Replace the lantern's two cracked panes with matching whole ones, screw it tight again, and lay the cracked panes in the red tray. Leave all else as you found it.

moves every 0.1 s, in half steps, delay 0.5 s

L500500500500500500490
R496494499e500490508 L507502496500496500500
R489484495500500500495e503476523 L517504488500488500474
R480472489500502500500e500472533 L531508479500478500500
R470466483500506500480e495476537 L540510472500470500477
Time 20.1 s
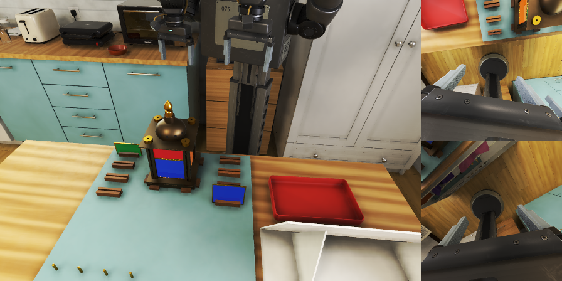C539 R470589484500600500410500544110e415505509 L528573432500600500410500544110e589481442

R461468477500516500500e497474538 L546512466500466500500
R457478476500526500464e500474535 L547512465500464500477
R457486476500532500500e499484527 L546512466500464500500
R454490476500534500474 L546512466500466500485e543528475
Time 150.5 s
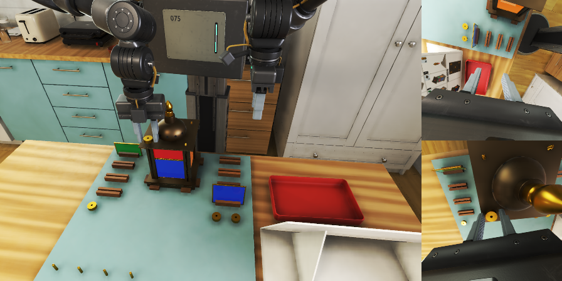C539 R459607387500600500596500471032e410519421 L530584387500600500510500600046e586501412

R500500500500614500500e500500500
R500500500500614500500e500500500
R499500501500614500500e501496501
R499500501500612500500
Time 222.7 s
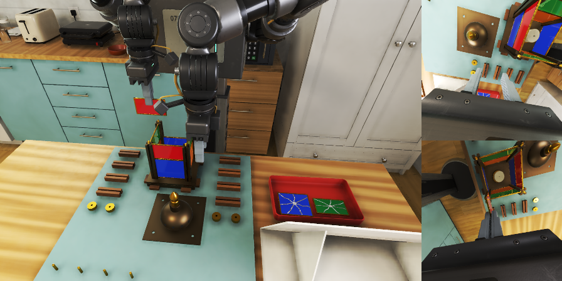C539 R466592411500600500490500400002e408501431 L499607363499600501510499600048e549516396

R499510501 L421532505499500499500
R501504501 L441524507
L462516505
L479508502
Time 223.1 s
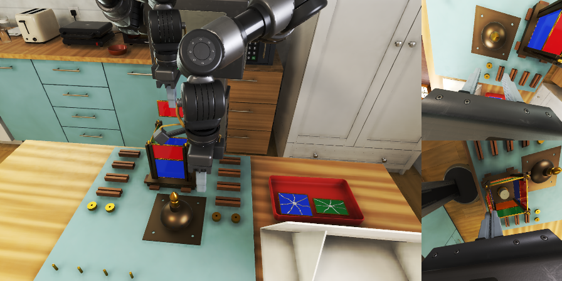C539 R474596411500600500490500400002e418504428 L491614353499600501510499600048e538524394

L487504502
L493502502
hold
hold
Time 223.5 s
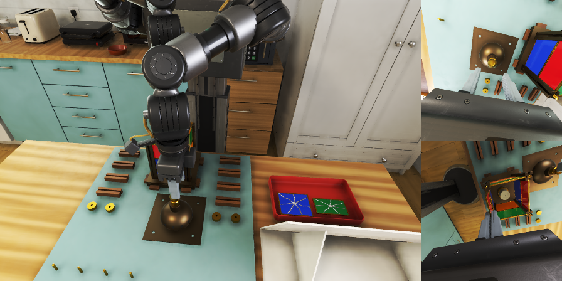C539 R474597412500600500490500400002e418505427 L480619354500600501510499600048e525530396

L500500500
hold
hold
R500502500
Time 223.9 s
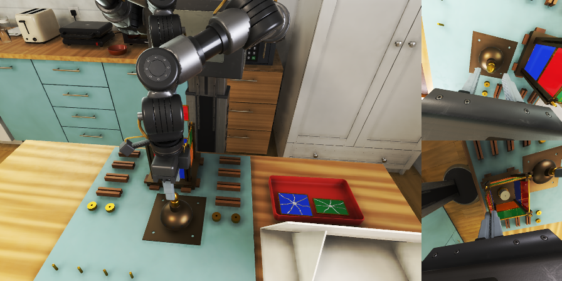C539 R474597411500600500490500400002e418505427 L479619355500600500510500600048e523531396

R501506501
R501508501
R501510501
R501512501
R500512503
R499510501
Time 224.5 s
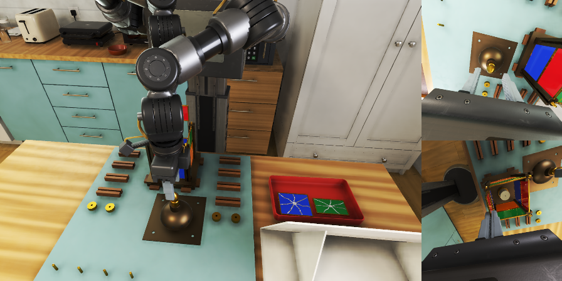C539 R474598412500600500490500400002e418505427 L478619355500600500510500600048e523531396

R500508500
R500506500
hold
hold
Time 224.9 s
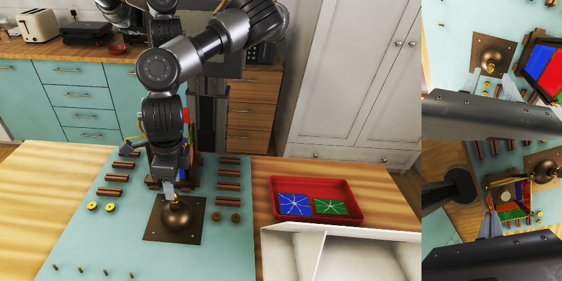C539 R474600412500600500490500400002e418507426 L479619355500600500510500600048e523531396

hold
R500510500 L500510500500498500500
R500522500 L501522499
R500538500 L501538499
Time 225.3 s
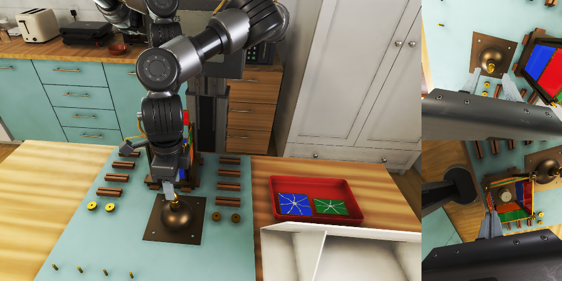C539 R474601412500600500490500400002e418508425 L479619354500600500510500600048e523531396

R500546500e508526486 L501550499
R500540500 L500550500
R500530500 L500542500
R501522501 L500532500
R501518501 L499524501
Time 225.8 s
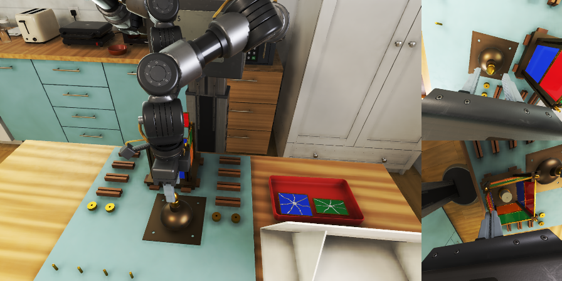C539 R474606412500600500490500400002e419511423 L479624354500600500509500600048e523534395

L499514501
hold
hold
R500502500500500500520 L500498500500500500460
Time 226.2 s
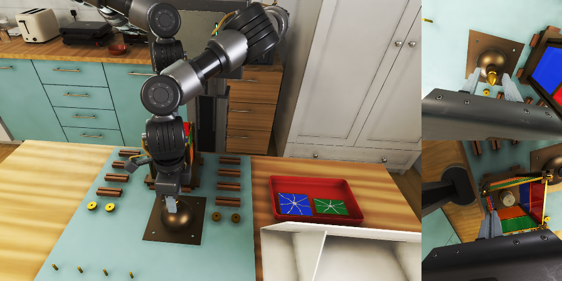C539 R474613412500600500490500400002e420515421 L479633354500600500509500600048e523540394

L500498500500500500460
L500500500500500500460
L500500500500500500470
hold
